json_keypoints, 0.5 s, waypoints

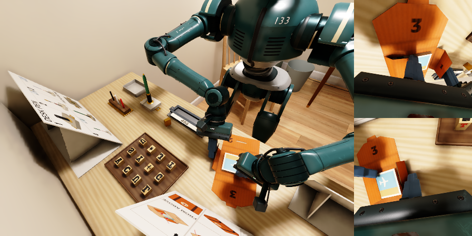R 486 38 27, 41 21 -89, 22 -97 -12, 0. L 497 148 26, -18 -41 -90, 12 -91 39, 0. Base. Camera 803 174 570, -52 -46 -72, -60 79 -8
{"right": {"points": [437.6, 13.5, 133.4, 484.1, 47.9, 27.8, 488.5, 28.6, 25.4]}, "left": {"points": [518.7, 196.7, 133.5, 498.1, 138.8, 29.9, 495.7, 157.0, 22.1]}, "base": [0.0, 0.0, 0.000]}

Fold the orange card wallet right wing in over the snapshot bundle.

{"right": {"points": [433.0, 12.0, 131.5, 481.5, 56.5, 30.7, 486.2, 37.3, 26.5]}, "left": {"points": [518.4, 196.7, 129.8, 497.5, 139.1, 26.1, 495.1, 157.6, 18.3]}, "base": [0.7, 0.2, 0.000]}
